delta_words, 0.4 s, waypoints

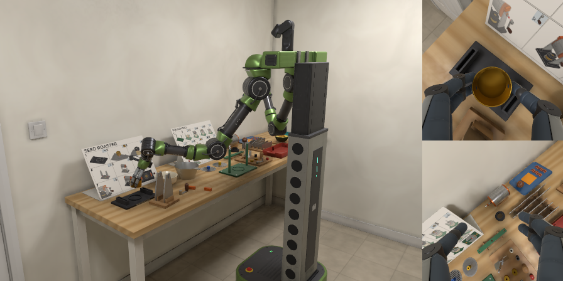R 241 385 2580, -30 79 53, 94 17 28, 89, tips 0 -54 146, 12 52 147, -12 52 147. L -402 658 1722, -41 91 -4, 6 7 100, 53, tips 0 35 145, 12 -35 147, -12 -35 146. Base. Camera 1560, 0 24 97, 100 0 0

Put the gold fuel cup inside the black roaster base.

R right 0 tipaway 0 open 1t500500500i500500500m500500500 L left 12 down 40 near 17 tipaway 3 cw 3 tipright 2 close 15t500491499i500508499m500507499
